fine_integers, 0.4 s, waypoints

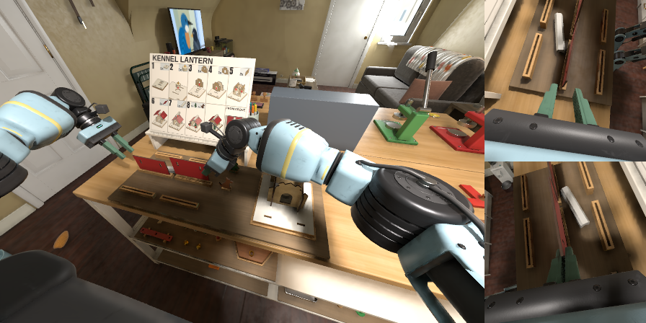R 543 232 889, 0 60 -80, 100 0 0, 3. L 543 546 901, 0 -60 -80, -100 0 -1, 28. Base. Head 15 42. Camera 211 22 1267, 72 19 -67, 26 -97 0
54292,23165,88877,-18504,-18463,-6228,321,54282,54646,90107,18498,-18591,6215,2846,0,0,0,2618,7328

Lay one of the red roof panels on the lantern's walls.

54077,22287,93490,-19313,-17726,-6160,3,54280,54647,90106,18500,-18591,6213,2846,0,19,0,2616,7329
